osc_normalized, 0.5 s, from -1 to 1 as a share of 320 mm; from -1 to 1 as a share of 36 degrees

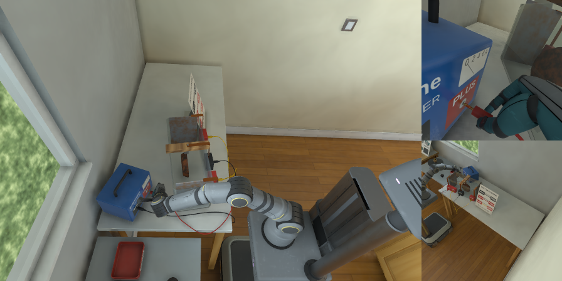R 621 -170 866, 42 -18 -89, -28 -96 6, 2, tips 14 30 105, 13 51 105, 6 38 52. Base. Camera 432 383 1906, -6 -65 -76, -100 2 7

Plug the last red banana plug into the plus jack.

[0.008, -0.002, 0.000, 0.000, 0.000, 0.000, 1.00, 0.000, 0.000, 0.000, 0.000, 0.000, 0.000, 0.000, 0.000, 0.000, 0.000, 0.000, 0.000]
